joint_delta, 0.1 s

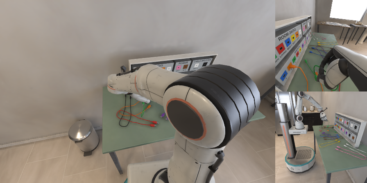R joints -28 5 121 -73 80 138, 558 54 169, 47 -6 -88, -13 -99 0, 0, tips 25 60 154, 27 74 155, 9 64 89, -14 61 80, -31 60 72. Torso joints 461. Base. Camera 22 149 731, 71 -7 -70, -10 -100 0

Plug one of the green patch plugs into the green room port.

R504495485500565487501t506532478i507470478m500500500r500500500l501499500 B500500500
